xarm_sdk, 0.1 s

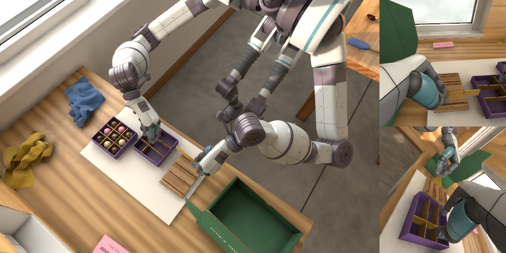R 765 -75 82, 31 17 -93, 13 97 22, 16, tips 21 32 153, 23 84 155, 9 54 93. L 729 137 89, 11 -49 -87, -97 -25 2, 0, tips 22 -48 153, 26 -64 155, 9 -54 83. Base. Camera 1008 335 1038, -35 -29 -89, -65 76 0
right.set_servo_cartesian([765.1, -74.6, 81.9, 166.6, 16.2, 168.7])
right.set_gripper_position(117)
right.move_thumb(20.8, 32.0, 153.2)
right.move_index(22.8, 83.6, 154.8)
right.move_middle(8.9, 53.9, 93.1)
left.set_servo_cartesian([729.4, 136.8, 89.0, 178.4, -29.8, -74.5])
left.set_gripper_position(0)
left.move_thumb(21.6, -47.7, 152.8)
left.move_index(25.5, -64.4, 154.8)
left.move_middle(8.8, -53.9, 83.4)
base.move(0.0, 0.0, 0.0)

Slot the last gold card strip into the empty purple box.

right.set_servo_cartesian([768.8, -73.0, 110.7, 160.9, 4.0, 161.5])
right.set_gripper_position(122)
right.move_thumb(20.9, 32.1, 153.3)
right.move_index(22.7, 83.9, 154.8)
right.move_middle(8.9, 53.9, 93.2)
left.set_servo_cartesian([741.2, 121.7, 127.8, 175.1, -42.6, -73.0])
left.move_thumb(22.5, -56.6, 149.9)
left.move_index(27.0, -54.9, 151.5)
left.move_middle(8.8, -53.8, 80.7)
base.move(-0.1, 0.0, 0.0)
